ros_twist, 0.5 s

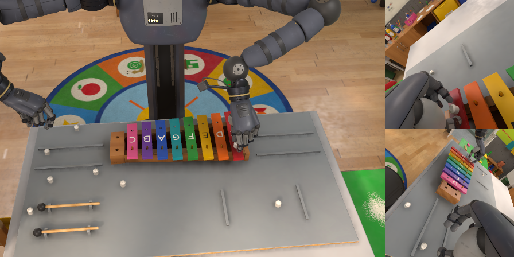R 465 -375 140, 0 0 -100, 6 100 0, 35, tips 15 22 124, 24 72 125, 6 72 125, -10 41 66, -22 39 60. L 523 200 76, 0 0 -100, -98 -17 0, 14, tips 15 -26 125, 15 -67 126, 6 -43 74, -10 -40 66, -22 -39 60. Camera 1476 -10 1104, -70 6 -71, 7 100 1

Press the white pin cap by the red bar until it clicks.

right_twist: {linear: {x: 0.000, y: 0.000, z: 0.000}, angular: {x: 0.00, y: 0.00, z: 0.00}}
right_gripper: {position: 0.035}
right_thumb: {thumb_x: 0.000, thumb_y: 0.000, thumb_z: 0.000}
right_index: {index_x: 0.000, index_y: 0.000, index_z: 0.000}
right_middle: {middle_x: 0.000, middle_y: 0.000, middle_z: 0.000}
right_ring: {ring_x: 0.000, ring_y: 0.000, ring_z: 0.000}
right_little: {little_x: 0.000, little_y: 0.000, little_z: 0.000}
left_twist: {linear: {x: 0.000, y: 0.000, z: 0.000}, angular: {x: 0.00, y: 0.00, z: 0.00}}
left_gripper: {position: 0.000}
left_thumb: {thumb_x: 0.000, thumb_y: -0.019, thumb_z: 0.001}
left_index: {index_x: 0.002, index_y: 0.021, index_z: 0.000}
left_middle: {middle_x: 0.000, middle_y: 0.000, middle_z: 0.000}
left_ring: {ring_x: 0.000, ring_y: 0.000, ring_z: 0.000}
left_little: {little_x: 0.000, little_y: 0.000, little_z: 0.000}
